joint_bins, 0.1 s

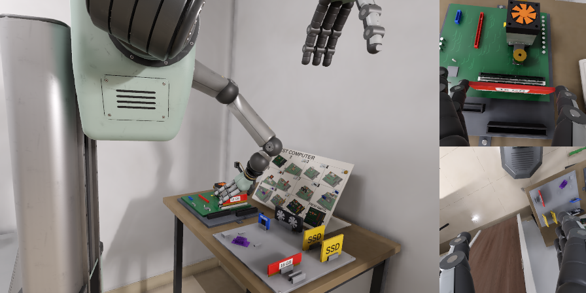R joints 157 31 -116 120 -74 54 83, 385 -143 574, 0 0 -100, 0 100 0, 126, tips 0 -75 145, 23 74 147, 0 74 147, -23 74 147. L joints 77 45 -125 84 -80 -22 -21, 405 502 67, -21 57 -80, 94 35 0, 126, tips 0 75 145, 23 -95 135, 0 -73 147, -23 -94 135. Torso joints 904. Base. Camera 91 -561 482, 21 96 -18, 98 -20 5

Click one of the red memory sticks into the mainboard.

128 128 128 128 128 128 128 255 128 128 128 128 128 128 128 128 128 128 128 128 128 128 128 128 128 128 128 235 128 128 128 128 128 128 128 128 128 128 128 128 128 128 128 128
